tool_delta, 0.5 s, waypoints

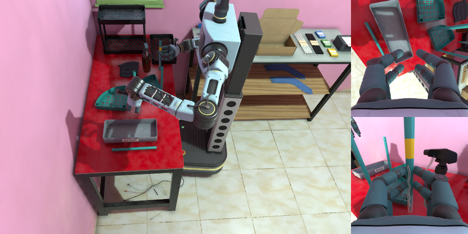R -30 1090 1332, -82 0 -57, -57 0 82, 8, tips 18 -11 130, 19 13 130, -19 13 130, -19 -11 130. L -138 978 818, -10 93 36, 21 -33 92, 24, tips 19 20 131, 19 -20 131, -19 -20 131, -19 20 131. Base. Camera 1266, 5 79 61, 100 -6 0

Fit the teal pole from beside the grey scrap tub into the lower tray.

R500500500500500500492t500528482i501458466m501458467r501540467 L489392497511489469499i500500500m500500500r500500500 B500499500
